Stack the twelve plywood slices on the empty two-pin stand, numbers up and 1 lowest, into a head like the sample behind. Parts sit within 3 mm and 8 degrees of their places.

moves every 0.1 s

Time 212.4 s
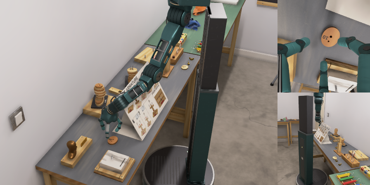C536 R461831622495600499583503445068t500458653i537521653m463521653e519760662

R517513500502480494500
R512510500501487496500
R506506500500493498500
hold
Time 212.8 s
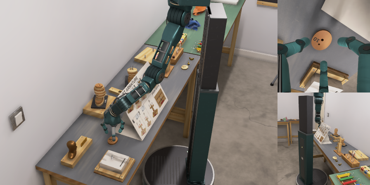C536 R465834622501600500592499460068t500458653i537521653m463521653e522763665

R500500500500500500500
hold
R500501500
R499508500
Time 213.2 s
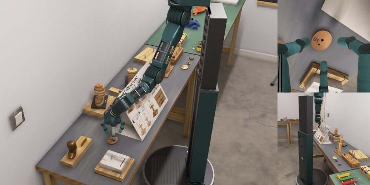C536 R465835622500600500591500460068t500458653i537521653m463521653e522763665

R498515500500501500500
R498521501
R498522501500501501500t500503500i497499500m502499500
R499518500t500503499i497498499m503498499
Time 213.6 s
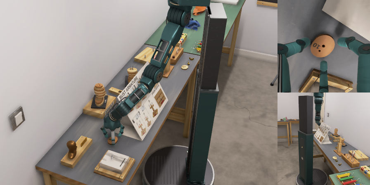C536 R464843622500600500591500458065t500460653i535520653m464521653e519761662

R500512500t500507498i492495498m508495498
R500506500t500501500i499500500m501500500
Rt500504500i495497500m505497500
Rt500498501i502501501m498501501
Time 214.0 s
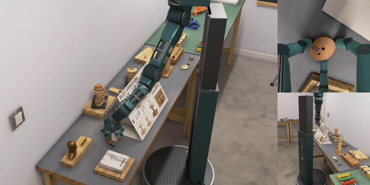C536 R464845622500600500591500458056t500463652i531518652m469518652e518759660

Rt500499500i499500501m501500501
Rt500503500i497498500m503498500
Rt500508498i492495498m508495498
Rt500512497i486492496m513492496
R500500500
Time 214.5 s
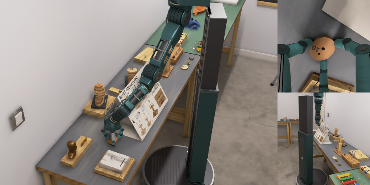C536 R464845622500600500591500458053t500464652i529517652m470517652e518759660

R500495500i488493496
R500490500
R501484500
R501482500
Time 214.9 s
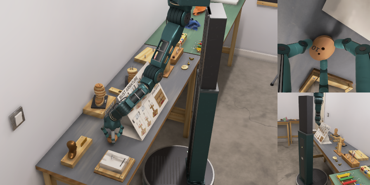C536 R464841622500600500591500458053t500464652i529517652m470517652e520761662

R501484500
R500489500
R499494500
hold
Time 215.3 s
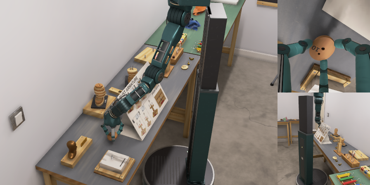C536 R464837622500600500591500458053t500464652i529517652m470517652e521763664

hold
hold
R497491497
R493481493499500502500
R488469489496501505500
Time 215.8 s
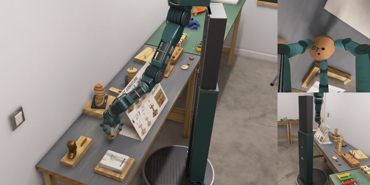C536 R463833621499600500591501458053t500464652i529517652m470517652e521762663

R485461488493501508500
R483452488490501511500
R484448490488501512500
R487445493487501512500
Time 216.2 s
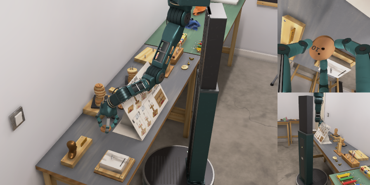C536 R456814615485598487590508456053t500464652i529517652m470517652e523764666

R491444496488502512500
R496443499490503510500
R501443501492503508500
R503443506495502506500
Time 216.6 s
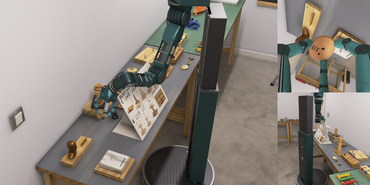C536 R454791614470592473586514452053t500464652i529517652m470517652e525766668

R505444510497502503500
R505449513498502501500
R505456513499502500500
R504468510500502500500
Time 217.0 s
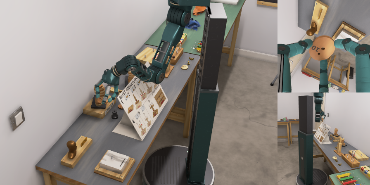C536 R456770619466589471585515449053t500464652i529517652m470517652e522764665

R503479506
R501490503
hold
hold
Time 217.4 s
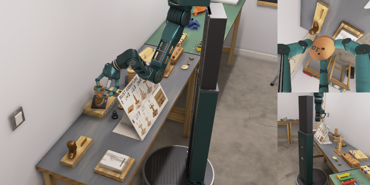C536 R456764621466590471584515448053t500464652i529517652m470517652e520762664

R500500500
B499500499
B494500494
B484500483
B472501471
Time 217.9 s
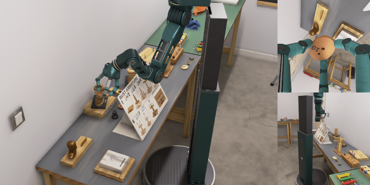C536 R456765623466590472583515446053t500464652i529517652m470517652e522762664

R504498501 B461501459
B451502450
R504498501 B443503441
B436504433
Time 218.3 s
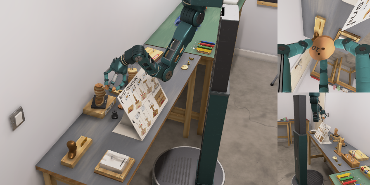C536 R466764638462590477575515435053t500464652i529517652m470517652e536762670

B433504430
B431504428
R500500499 B431505428
R500500500 B433504430
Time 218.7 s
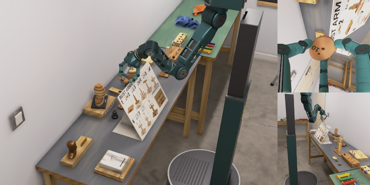C536 R483764657458590485560515421053t500464652i529517652m470517652e558762674

B438504435
B445503443
B453503450
R497501500 B462502462
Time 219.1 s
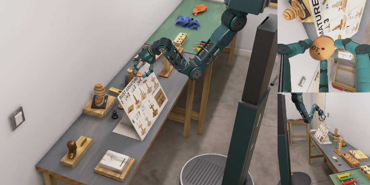C536 R501764670456589493545515412053t500464652i529517652m470517652e577762673

R497501500 B473501473
R497501500 B486501487
R497501500 B499501492
B511500483
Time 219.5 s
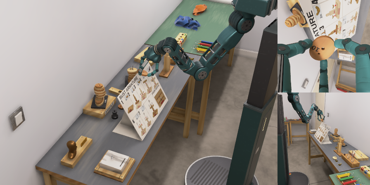C536 R506764672456589495541515410053t500464652i529517652m470517652e582762672

B522500465
R497502504 B533499446
B541498433
R499501505 B546497425
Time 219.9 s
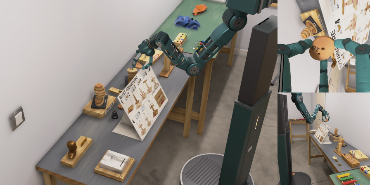C536 R497764697456590501529516406053t500464652i529517652m470517652e573762688

B548497424
B547497427
B542497434
B534498445
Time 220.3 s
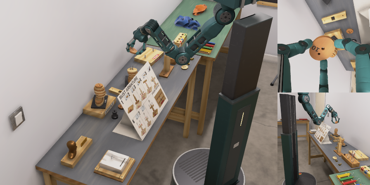C536 R490764741457590509510515402053t500464652i529517652m470517652e564762716

B524498462
R502498496 B512499480
hold
R501498494
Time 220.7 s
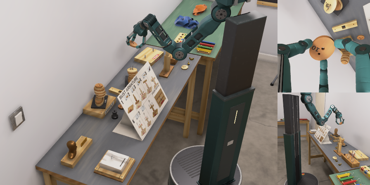C536 R491764757458590512503515401053t500464652i529517652m470517652e562762726

hold
Rm511492496
Rm511492496
Rm511492496
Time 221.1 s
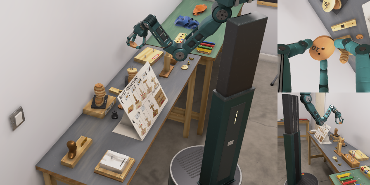C536 R491764755457590513503515401053t500464652i529517652m470517652e562762725

Rm511492496
Rm511492496
Rm511492496
Rm511492496
